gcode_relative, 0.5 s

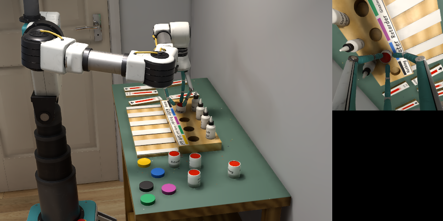R 521 52 74, 0 0 -100, -62 79 0, 35, tips 0 -23 200, 21 12 200, -21 12 200. Base. Camera 316 -1632 842, 8 90 -43, 100 -9 -1

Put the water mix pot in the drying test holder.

G91 G1 X0.3 Y0.1 Z-0.2 A0.0 B0.0 C0.0 S37.8
M100 (thumb) 0.0 0.8 0.5
M100 (index) 2.2 0.2 0.5
M100 (middle) -1.2 0.5 0.0
